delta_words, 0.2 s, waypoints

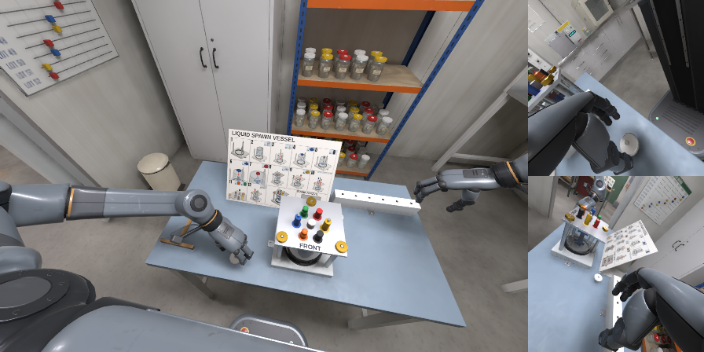R 504 457 307, -1 100 -1, -86 0 50, 62, tips 17 7 123, 27 86 125, 6 86 124, -13 40 67. L -98 604 212, 1 100 0, -90 1 43, 62, tips 17 -8 124, 27 -86 125, 6 -86 125, -13 -40 66. Base. Head 10 48. Camera 673, 0 74 67, 100 0 0

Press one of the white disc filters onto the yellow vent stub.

R right 0 tipaway 0 close 1t500501501i500500500m500500501r500500500 L right 0 close 1t500500500i500500500m500500500r500500499 B500500500 E497501
